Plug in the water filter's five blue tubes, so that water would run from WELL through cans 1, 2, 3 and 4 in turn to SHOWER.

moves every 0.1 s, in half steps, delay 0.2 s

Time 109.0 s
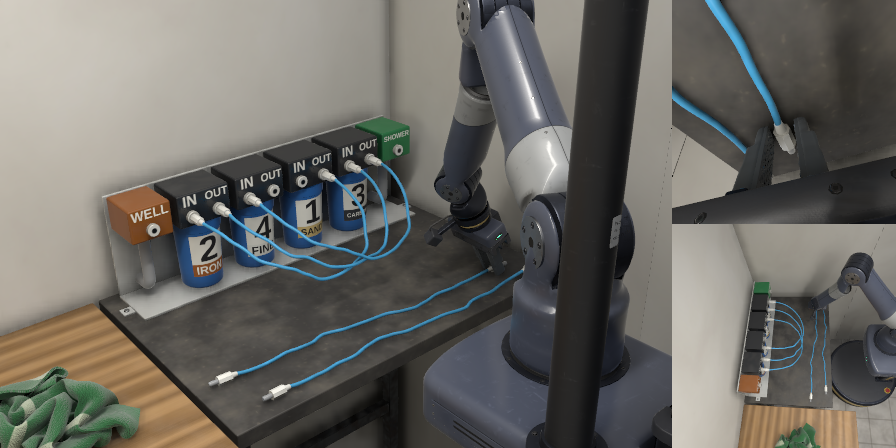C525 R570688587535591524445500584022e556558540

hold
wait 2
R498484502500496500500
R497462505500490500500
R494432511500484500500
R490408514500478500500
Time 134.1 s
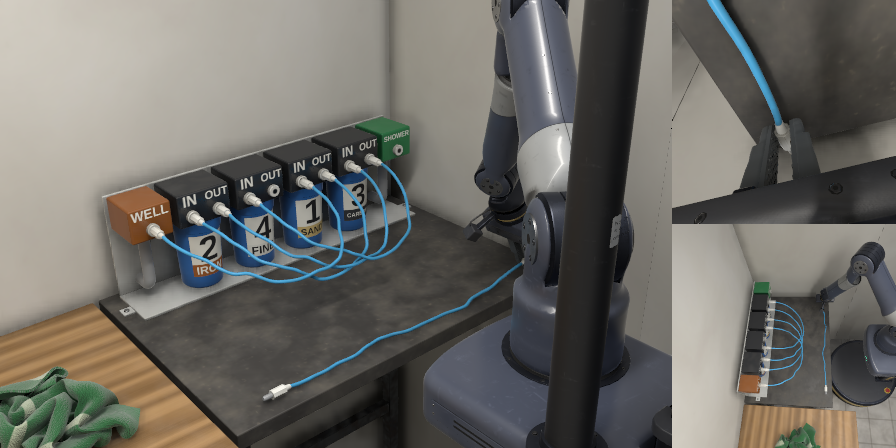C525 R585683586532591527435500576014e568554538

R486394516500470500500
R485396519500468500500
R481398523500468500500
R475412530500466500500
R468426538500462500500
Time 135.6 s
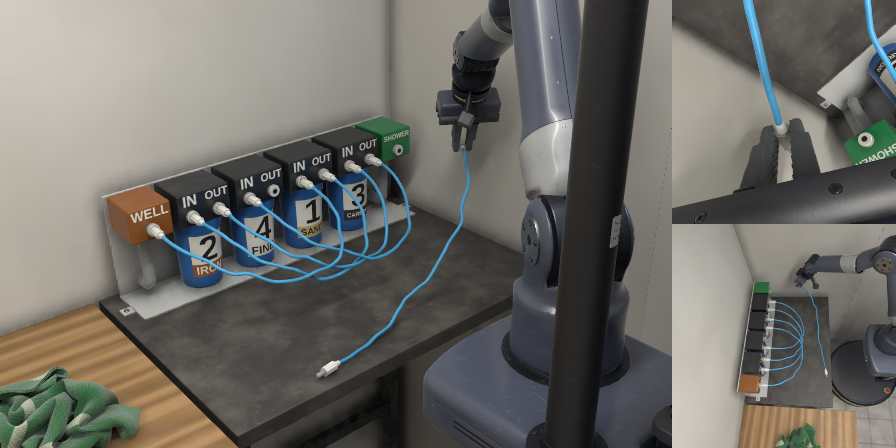C525 R555636617495591542401499490014e566538521

R445510551500462502500
R451520548500462502500
R458534543502462500500
R466544538502464500500
R476542526500472502500
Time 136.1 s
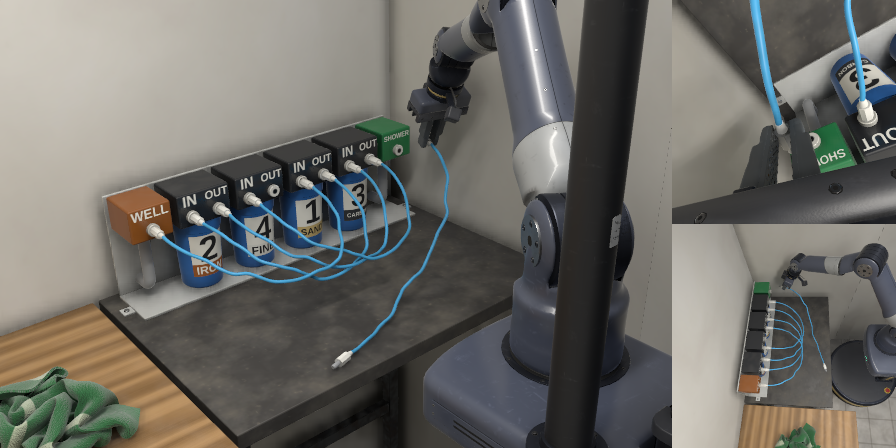C525 R540639632481591538410499456014e562549533

R486534516500480502500
R495520507500488500500
hold
hold
hold
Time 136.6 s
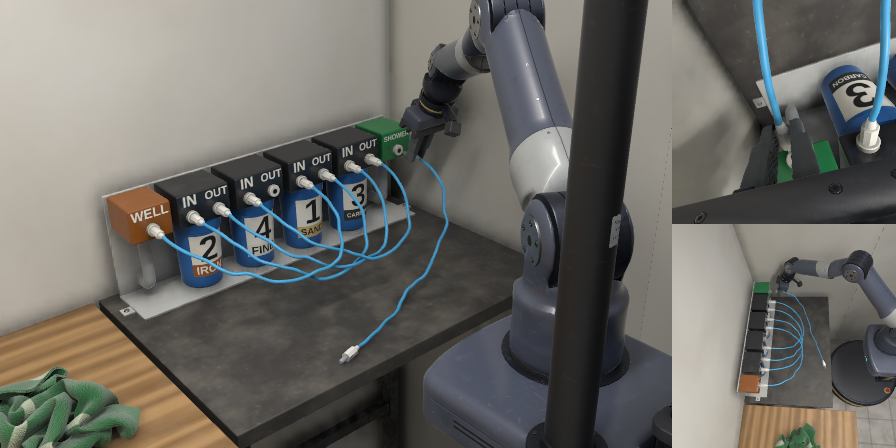C525 R535648638474591533421499439014e561560543

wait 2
R494496503502500500500
R489496510
R488498512
R490498512
R491498509502500502500
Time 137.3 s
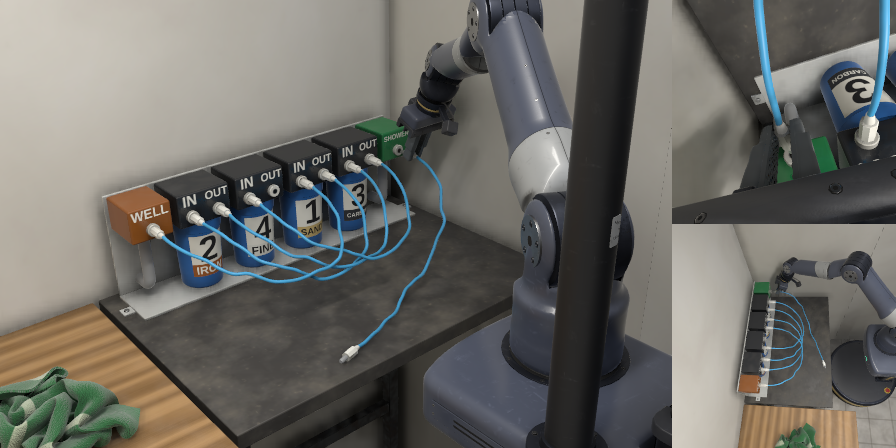C525 R534648639474590534421500439014e560561543

R491498509
R495498507
hold
R496498503
hold
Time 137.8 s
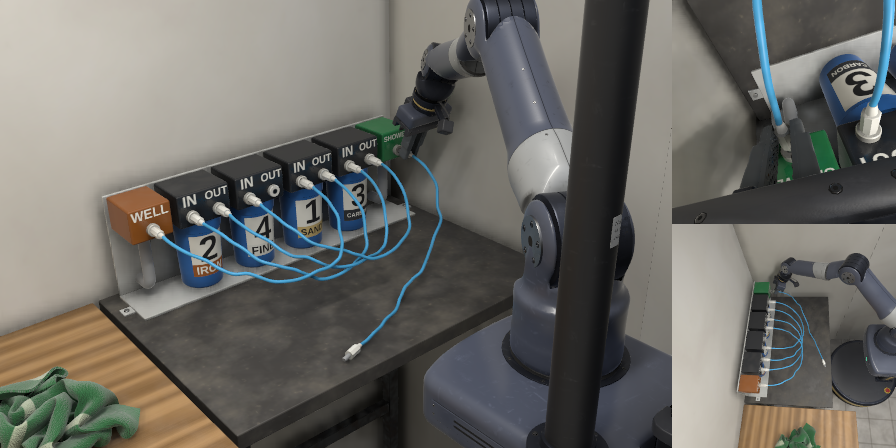C525 R532648641474590534421500439014e559564545

R496498503
R493498509502500502500
R486496514504500501500
R485496519505500503500
R481496523
R481496523507500505500
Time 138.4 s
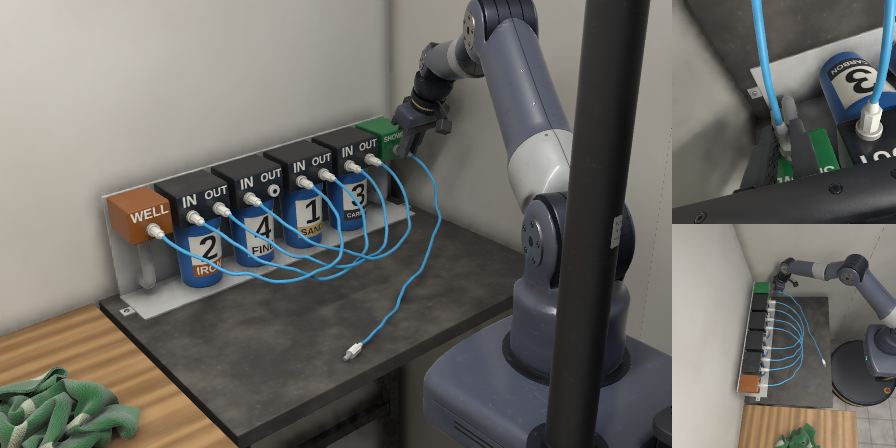C525 R532648642474590534421500439014e559565545

R483496521
R481496523
R483496521
R490498514506500501500
R496498503504500499500
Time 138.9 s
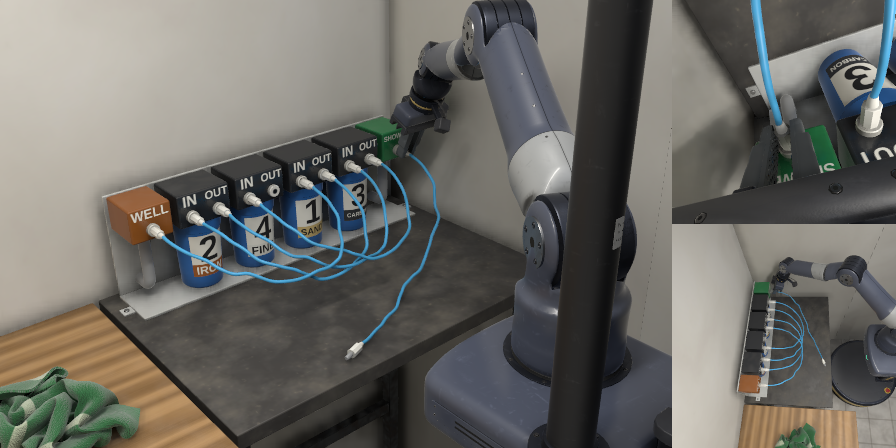C525 R531648643473590533421499439014e558567546

R500498498502500500500
R501498496500500500500
R501498496
hold
hold
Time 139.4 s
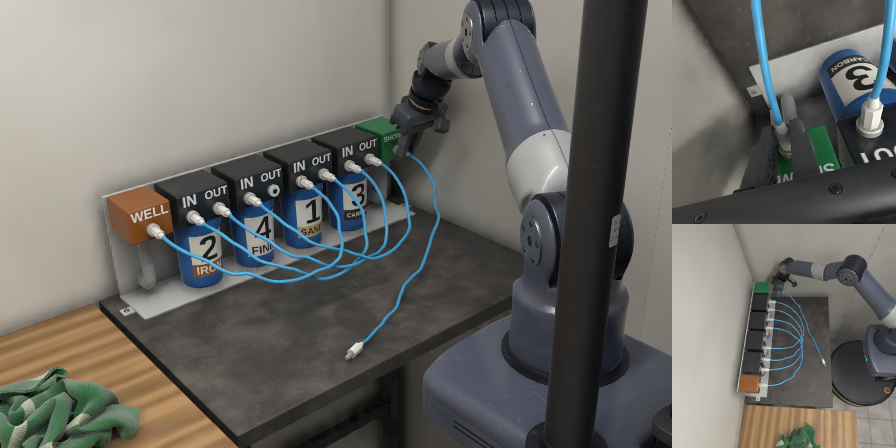C525 R531648643474590534421500439014e558565546

R501498496500500500515
hold
hold
hold
hold
hold
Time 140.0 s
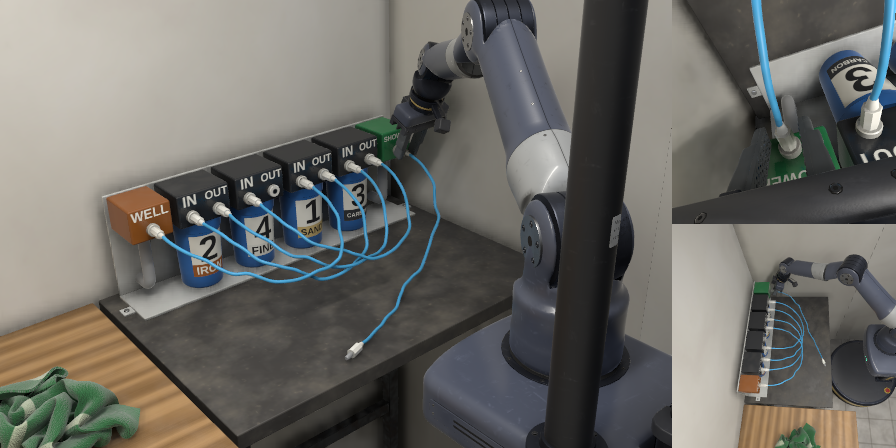C525 R531648643474590534421500439029e559565545

R505482493500498500500
R507462483500494500500
R507446456500484500500
R501444431500476500500
R489462409500470500500
R477484396500464500500
R471498393498462500500
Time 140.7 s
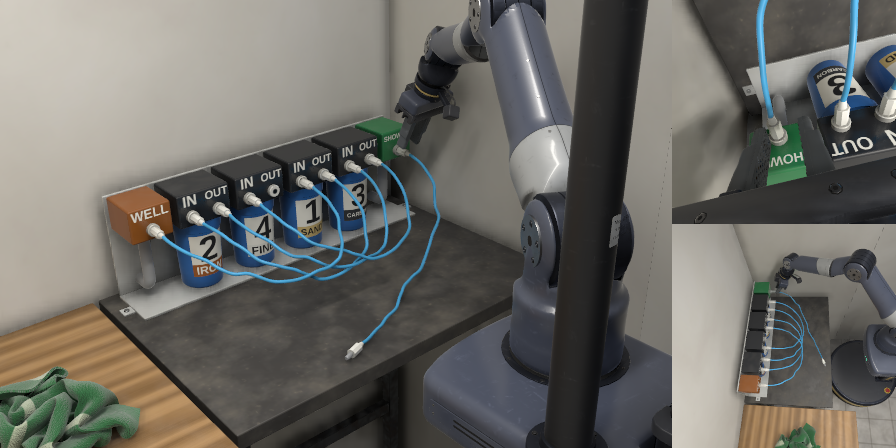C525 R532639634470590531428500431029e561555539

R471498393498464500500
R473498393498464500500
R473500393500462500500
R471500393500462500500
R471498393498464500500
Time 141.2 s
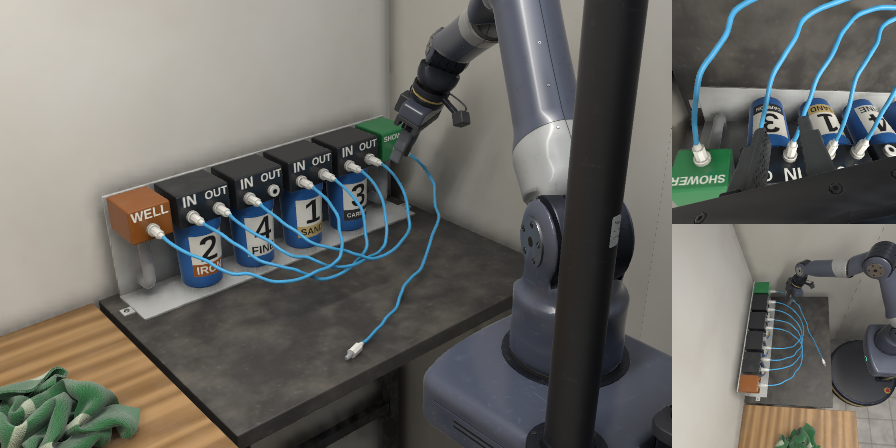C525 R525637606462590519455500411029e560541524

R473498393498464500500
R473500393498464500500
R473500395498464500500
R473498393498464500500
R473498393500464500500
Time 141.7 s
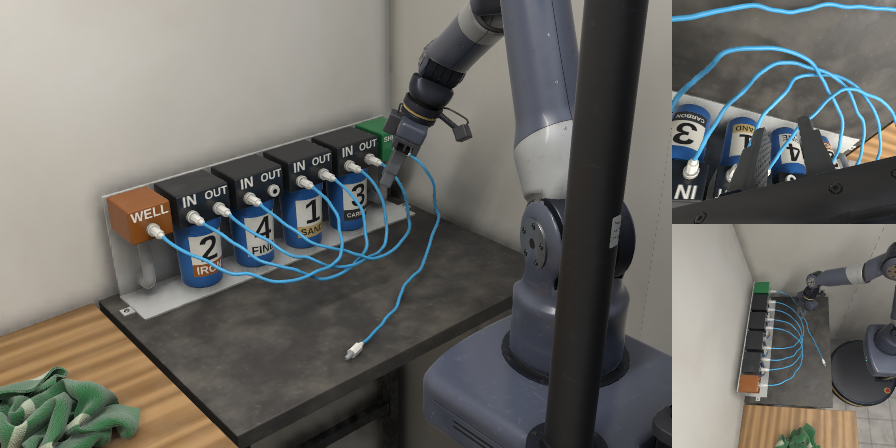C525 R517637577458590506488500401029e559533510

R473498393500462500500
R473500395498462500500
R473504397498464500500
R476514405498462500500
R479524418498462500500
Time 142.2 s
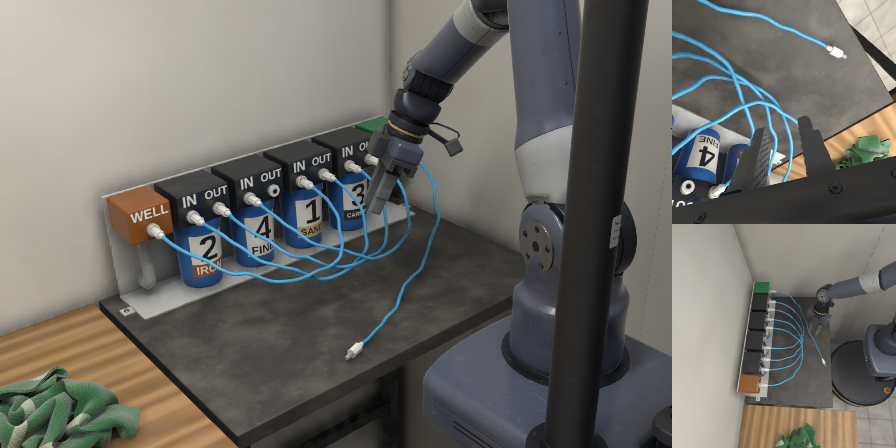C525 R509637548458591491522500403029e558527497

R483540430498462500500
R487556443500462500500
R492572461500462500500
R494584473498464500500
R498596486498464500500
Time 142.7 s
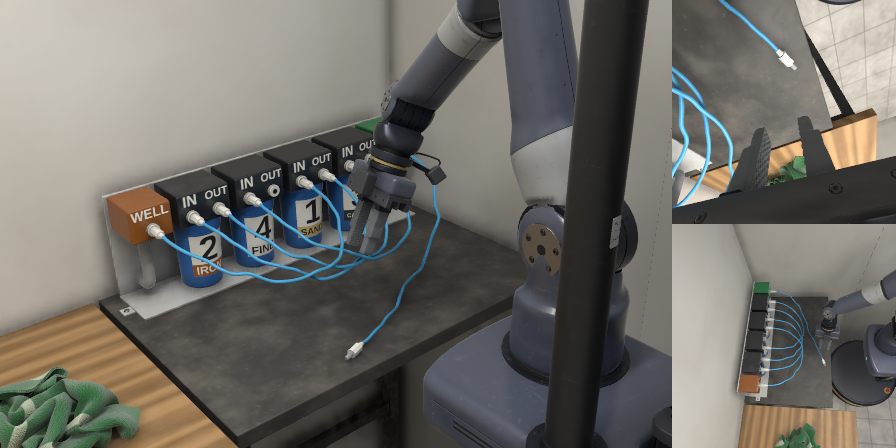C525 R503646527465591477555500417029e553528497

R501598496500466502500
R504580497500474502500
R502550500500484500500
R502524500502492500500
hold
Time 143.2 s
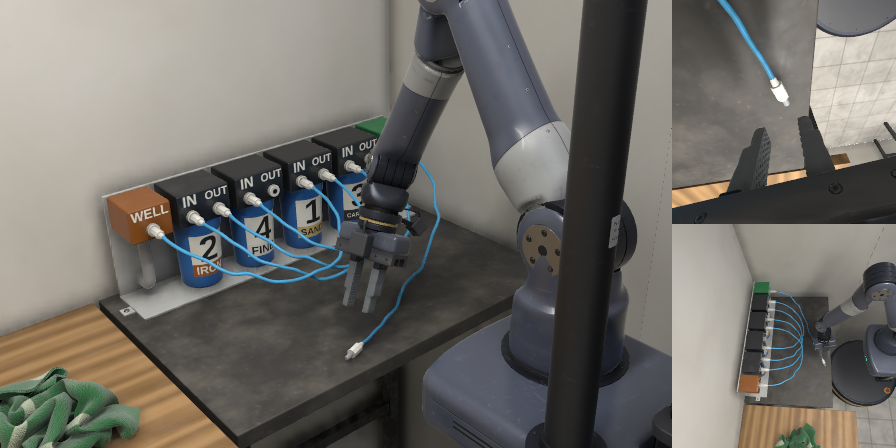C525 R502671523473590466578500438029e538541515

hold
R502498500500500500500
R502500500
R500516498500496500500
R497534496500494500500
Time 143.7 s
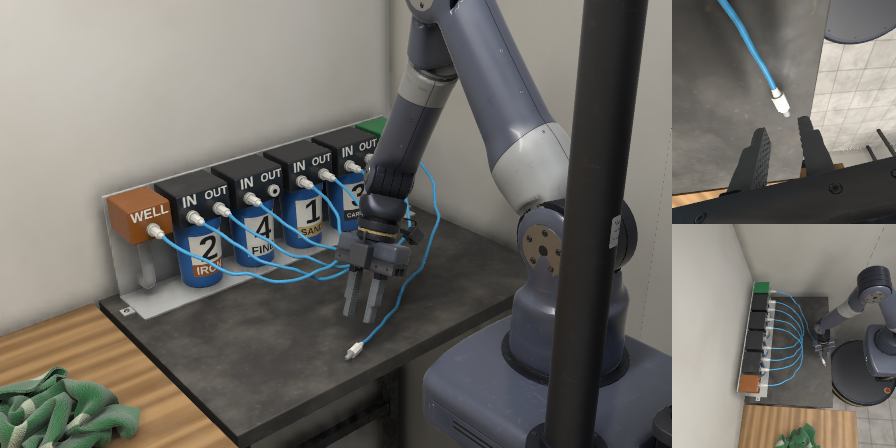C525 R503674523475590466581500441029e536544517

R497546492500494500500
R496548490500494500500
R497540492500496500500
R499530494500498500493
R500518498
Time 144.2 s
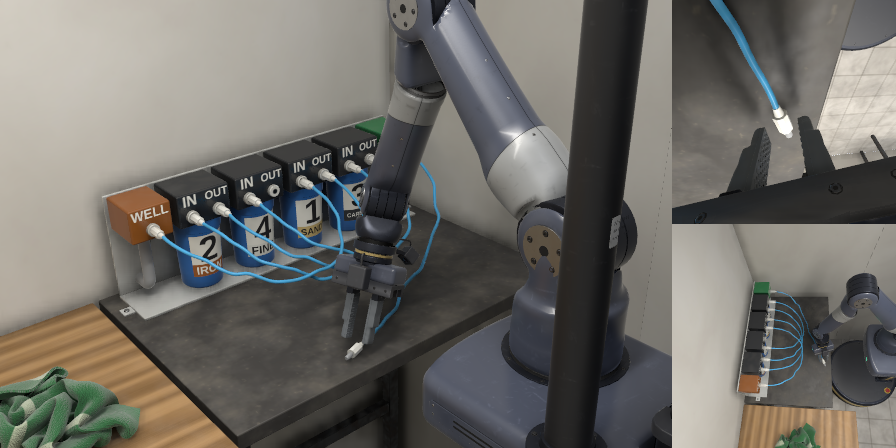C525 R501684522477590464583500445029e531550522

R500510500
R502504500
hold
hold
R502498498500500500478
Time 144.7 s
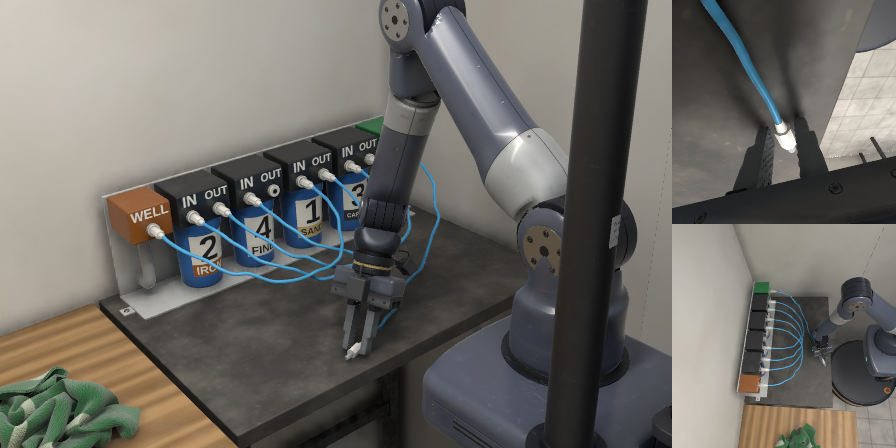C525 R501688521477590464584500445022e528554524

hold
hold
hold
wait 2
R502480500500508500500
R500456500500516500500
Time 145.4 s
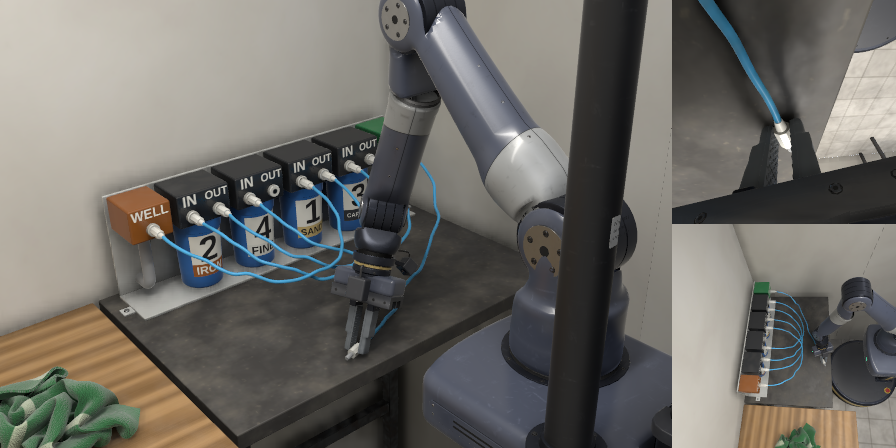C525 R501688521477590464584500445014e528554524

R500428502500526500500
R500410502500534500500
R500400502500538500500
R500400500500540500500
R500402502500540500500
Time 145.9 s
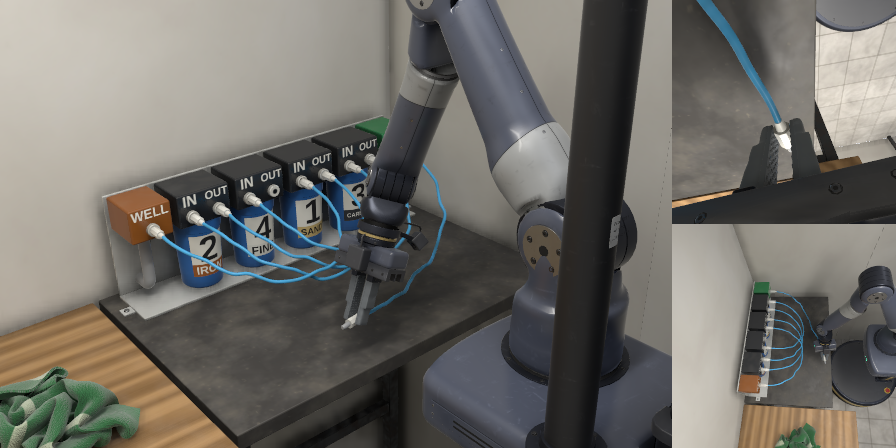C525 R501671522470591470570500428014e536543515

R499408506500538500500
R494418515500538500500
R490430526500538500500
R486442537500538500500
R481452546500540500500
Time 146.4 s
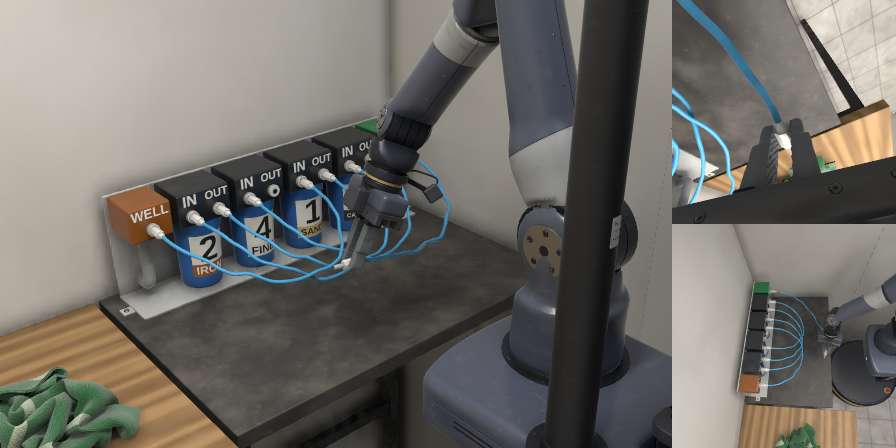C525 R500647524461591483539500408014e552528494

R477464556500540500500
R476474563500538500500
R473486573500538500500
R468492580502540502500
R467498584502540500500
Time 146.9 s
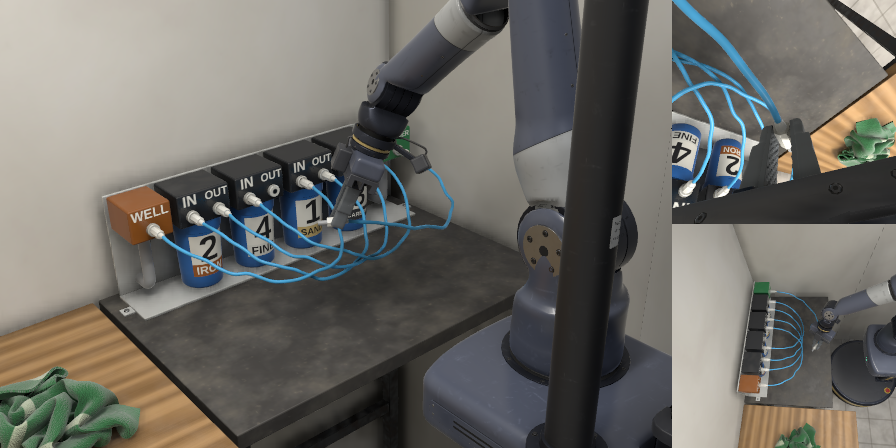C525 R495636538458591497504499400014e555526490

R467498582500538500500
R467498582500538502500
R469498584502540502500
R469498584502540500500
R468500580502538500500
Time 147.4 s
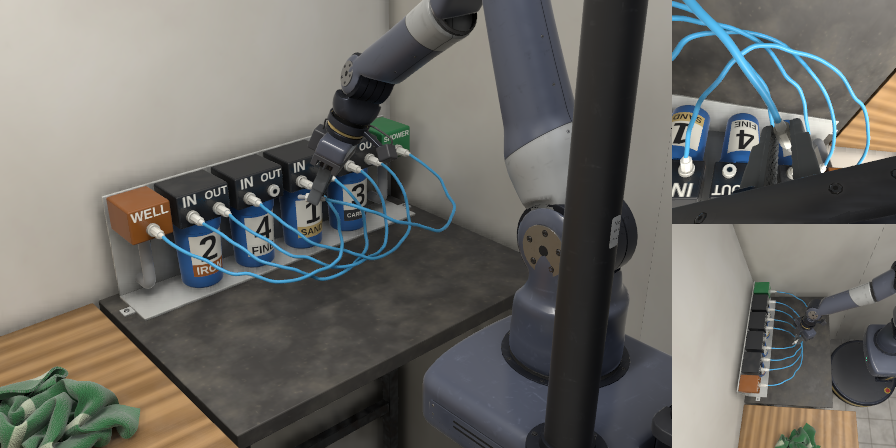C525 R485636561459590513467499405014e548530499

R468508576502538500500
R469518570500540500500
R471534561500540502500
R476546551502538502500
R481544533502530500500
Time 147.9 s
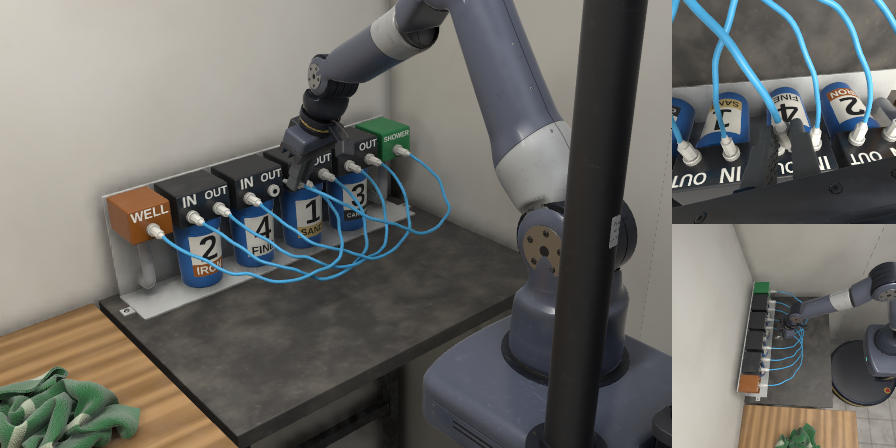C525 R476639582467591527436499424014e539538510

R487536520500522500500
R495520509500512500500
hold
R502498498
hold
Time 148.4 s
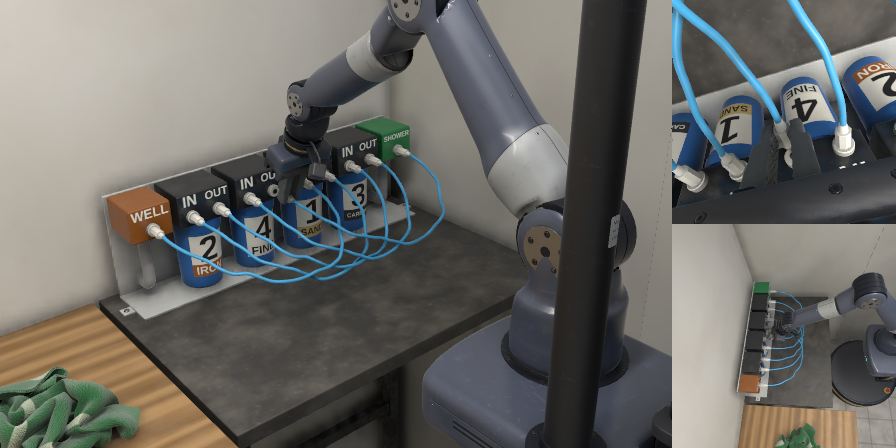C525 R472648589474591533421500439014e531546517

hold
R497498507500502502500
R492498513
R492498515502500500500
R492498513
R492498511
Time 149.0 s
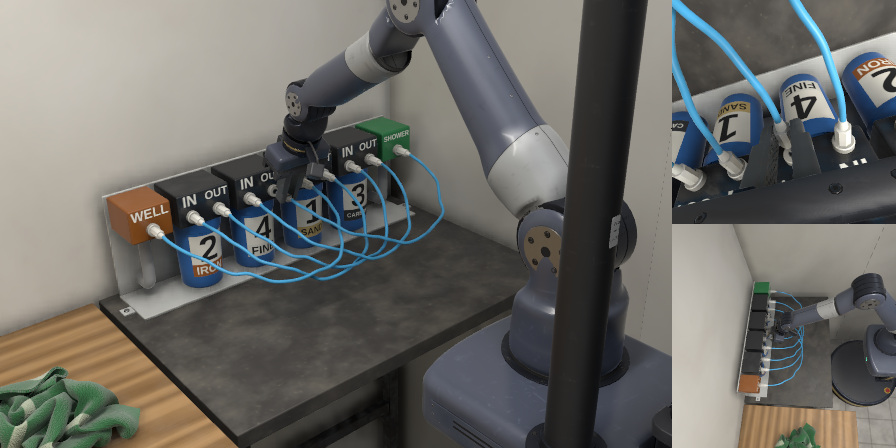C525 R471648590474590534421499439014e530547518

R492498511500500502500
hold
hold
hold
R492496511505500503500
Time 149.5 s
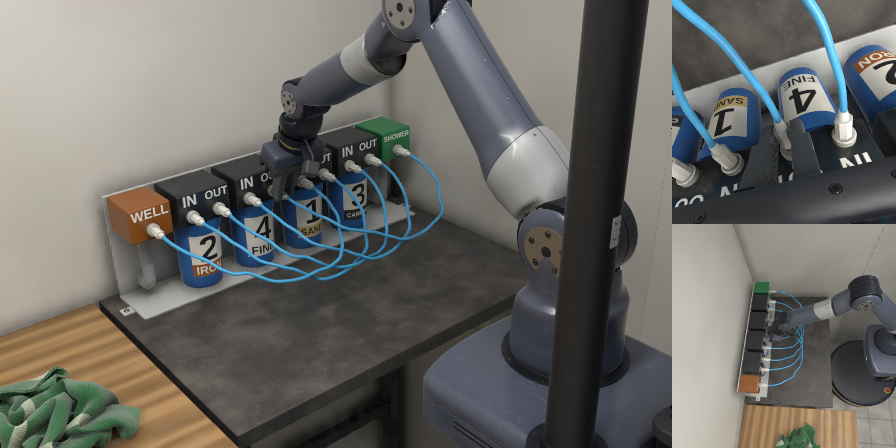C525 R469648593474590534421500439014e529549519

R487496518
R483496523505500503500
R482496527507500505500
R480496528
R480496528
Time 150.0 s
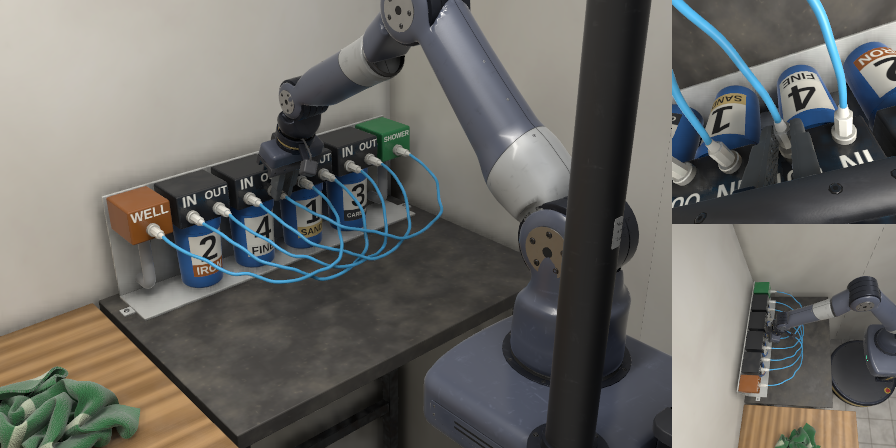C525 R468648594474590534421500439014e528551520

R482496525
R484496525
R490496516505500503500
R497498507502500502500
R500498502
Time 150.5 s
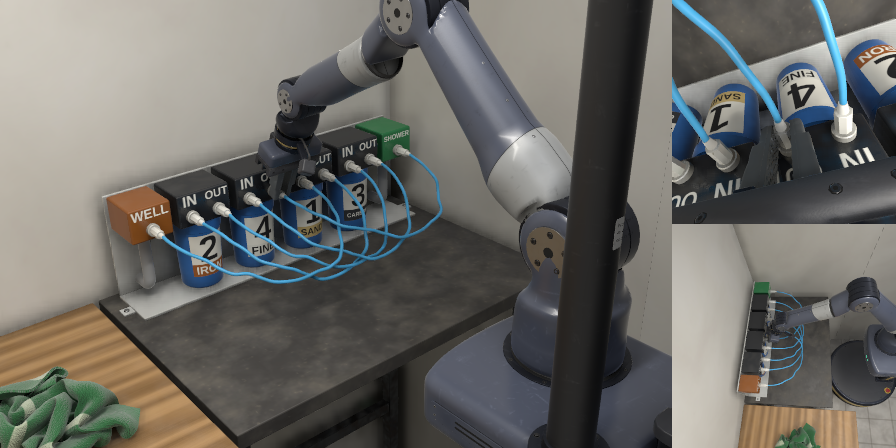C525 R468648595474590534421500439014e528552521

R504498499500500500500
R504498499
hold
hold
R504498499500500500515
hold
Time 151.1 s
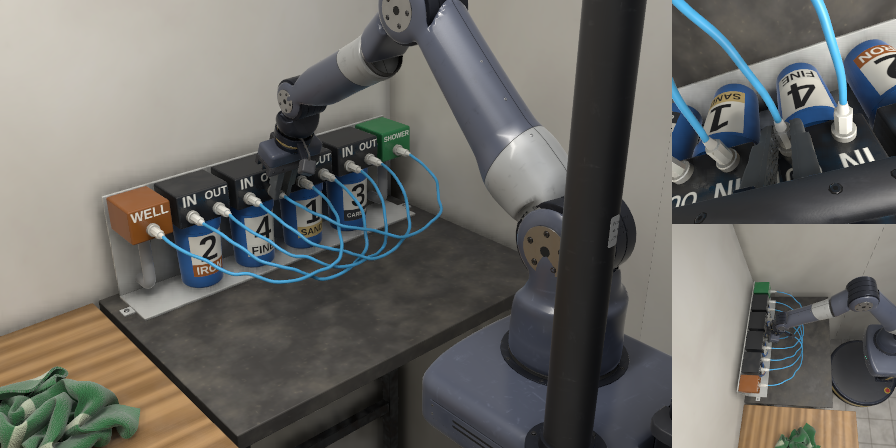C525 R468648595474591534421500439014e528551520

hold
hold
hold
hold
R505486495
R508468489500500500540
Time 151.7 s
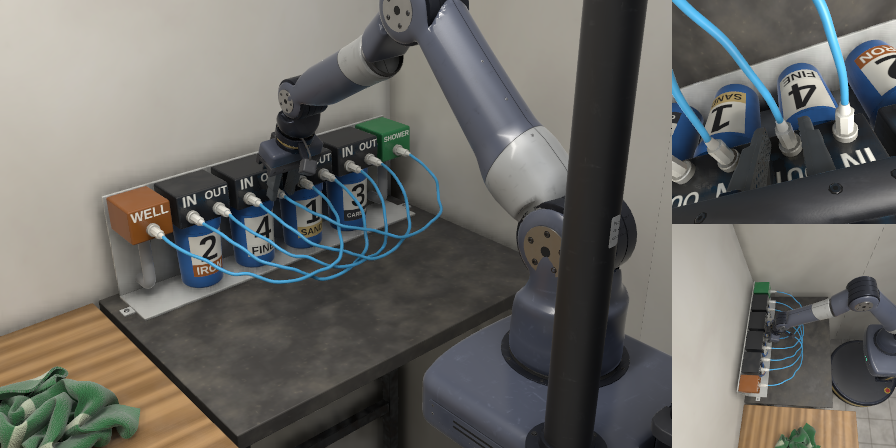C525 R468648595474591534421500439029e529550520

R510446474500500500540
R507432458500500500540
R500432439500500500536
R492442428
R487448421
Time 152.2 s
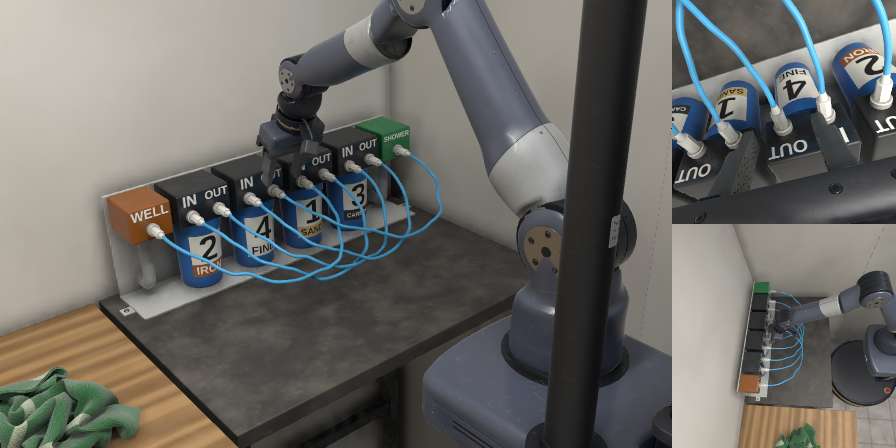C525 R470636588474590534421500439057e532544514

R488454425
R491468445
R494480464
R497490482
hold
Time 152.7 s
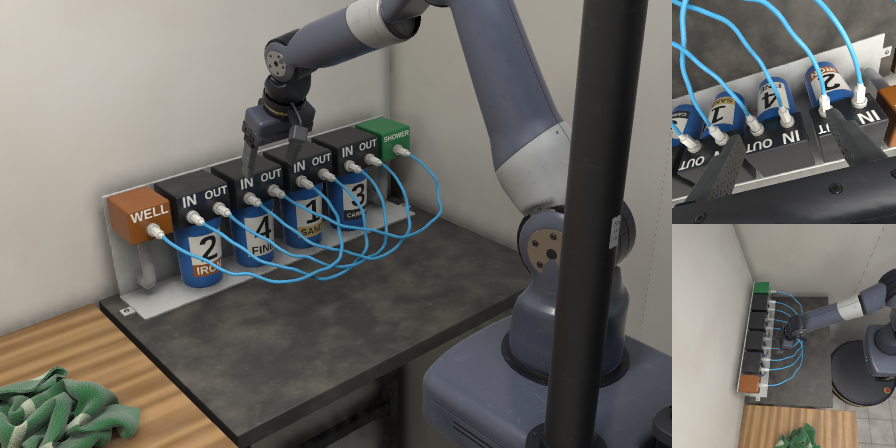C525 R467625570474591534421500439079e537534500

hold
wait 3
R504498501
hold
hold
hold
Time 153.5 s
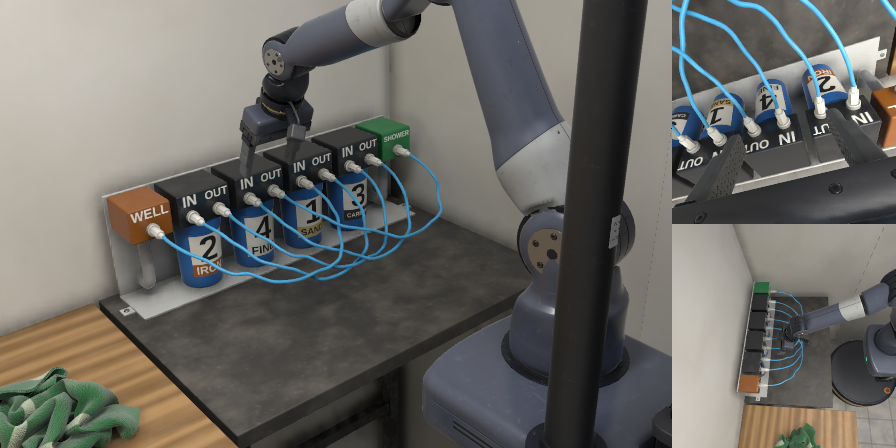C525 R466624569474591533421500439079e537534499

hold
hold
hold
hold
hold
